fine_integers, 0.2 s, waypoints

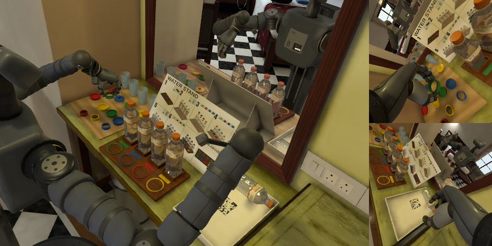R 442 -501 312, 0 0 -100, 82 57 0, 24, tips 15 20 124, 15 74 126, 6 44 74, -10 40 66, -22 39 60. L 499 195 194, 5 21 -98, -97 26 1, 34, tips 15 -22 124, 24 -72 125, 6 -71 125, -10 -42 56, -22 -41 51. Base. Camera -126 -820 966, 59 53 -62, 71 -70 7
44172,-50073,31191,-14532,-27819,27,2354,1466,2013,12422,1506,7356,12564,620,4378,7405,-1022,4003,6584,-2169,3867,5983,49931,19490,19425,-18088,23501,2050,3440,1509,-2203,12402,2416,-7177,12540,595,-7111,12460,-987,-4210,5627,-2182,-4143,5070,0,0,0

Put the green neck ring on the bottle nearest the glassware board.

44202,-50021,31211,-14528,-27813,17,2417,1471,2081,12426,1493,7339,12484,616,4383,7357,-1028,3999,6576,-2141,3863,5990,50322,10627,23811,-18036,23575,1987,1942,1595,-3081,12217,2347,-6607,12436,589,-6868,12377,-995,-4239,5596,-2145,-4147,5059,-8,0,3
